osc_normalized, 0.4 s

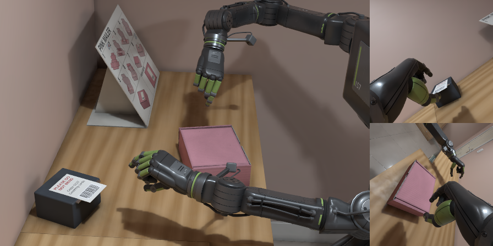R 494 -147 160, 22 0 -98, 13 99 2, 18, tips 15 24 124, 15 70 125, 6 44 74, -10 40 66, -21 39 60. L 708 184 133, 67 -46 -58, -50 30 -81, 31, tips 15 -15 124, 15 -78 126, 6 -44 75, -10 -40 66, -21 -39 59. Base. Camera 783 1279 872, -14 -87 -48, -99 14 3

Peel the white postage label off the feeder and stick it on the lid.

[0.012, -0.042, 0.019, -0.019, 0.007, 0.067, 0.62, 0.000, 0.000, 0.000, 0.000, 0.000, 0.000, 0.000, 0.000, 0.000, 0.000, 0.000, 0.000, 0.000, 0.000, 0.000, 0.042, 0.021, -0.002, -0.012, -0.054, 0.023, 0.36, 0.000, 0.000, 0.000, 0.000, 0.000, 0.000, 0.000, 0.000, 0.000, 0.000, 0.000, 0.000, 0.000, 0.000, 0.000, 0.000, 0.000, 0.000]
